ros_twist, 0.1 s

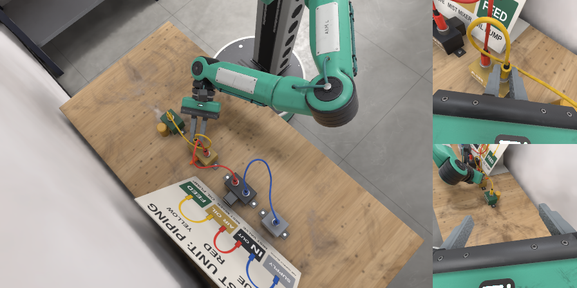R 477 -99 1181, 53 70 -48, 84 -37 39, 110. L 606 281 942, 71 47 -52, 55 -83 1, 15. Base. Camera 734 588 1797, -18 -28 -94, -72 69 -7

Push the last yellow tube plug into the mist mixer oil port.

right_twist: {linear: {x: 0.000, y: 0.000, z: 0.000}, angular: {x: 0.00, y: 0.00, z: 0.00}}
right_gripper: {position: 0.110}
left_twist: {linear: {x: -0.003, y: -0.001, z: -0.031}, angular: {x: 0.00, y: 0.00, z: 0.00}}
left_gripper: {position: 0.000}
cmd_vel: {linear: {x: 0.000, y: 0.000}, angular: {z: 0.00}}
